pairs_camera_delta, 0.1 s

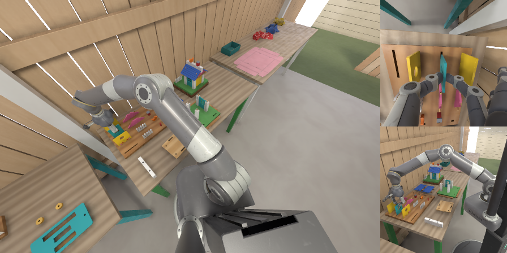R -498 9 823, -9 46 88, -71 -65 27, 0, tips 0 -12 175, 30 122 159, 0 11 177, -30 122 159. Base. Camera 813, 0 -54 -84

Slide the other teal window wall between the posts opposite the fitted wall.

position x=+8 y=-21 z=-21 rotation rx=+0.0 ry=-0.9 rz=-1.5 thumb thumb_x=+0 thumb_y=+26 thumb_z=-15 index index_x=+0 index_y=-8 index_z=+6 middle middle_x=+0 middle_y=-39 middle_z=-25 ring ring_x=+0 ring_y=-7 ring_z=+6 | base forward=+0 left=+0 turn_left=+0.0
